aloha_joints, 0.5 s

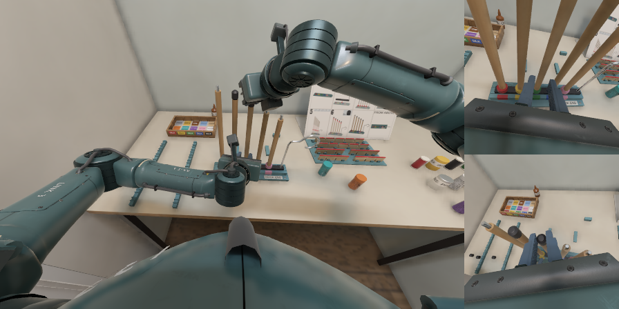R joints 92 31 -73 117 55 -83 -117, 503 -30 1093, 71 27 -65, 36 -93 0, 17. L joints 64 20 -92 120 1 -90 88, 465 -20 916, 88 -18 -45, -19 -98 2, 25. Torso joints 358. Base. Head 3 46. Camera 109 4 1287, 70 3 -71, 5 -100 0
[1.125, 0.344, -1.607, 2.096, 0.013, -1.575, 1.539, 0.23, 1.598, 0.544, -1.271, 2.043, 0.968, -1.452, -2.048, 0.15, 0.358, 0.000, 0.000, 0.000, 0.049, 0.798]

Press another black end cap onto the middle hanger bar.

[1.126, 0.344, -1.606, 2.098, 0.014, -1.577, 1.538, 0.23, 1.613, 0.537, -1.263, 2.025, 1.000, -1.464, -2.061, 0.00, 0.357, 0.000, 0.000, 0.000, 0.052, 0.796]
